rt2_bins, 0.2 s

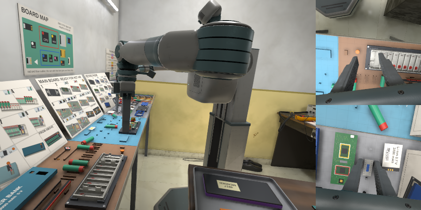R 522 -372 18, 4 17 -98, 97 -25 0, 28. L 505 281 132, 0 0 -100, 1 100 0, 50. Base. Camera 533 894 352, -22 -95 -21, -97 21 7

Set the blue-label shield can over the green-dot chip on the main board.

0 128 128 129 128 128 128 255 128 128 128 128 128 128 155 128 128 128
